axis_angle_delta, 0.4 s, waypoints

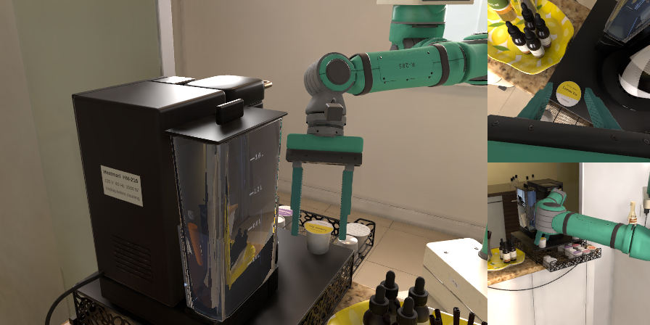R 583 599 116, 17 39 -91, 92 -40 0, 69. Camera 843 1226 490, -19 -92 -35, -98 20 -1

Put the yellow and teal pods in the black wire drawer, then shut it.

position: 0.0 -0.1 0.2; rotation: 0.47 -0.70 0.53 0.5; gripper: 4.4
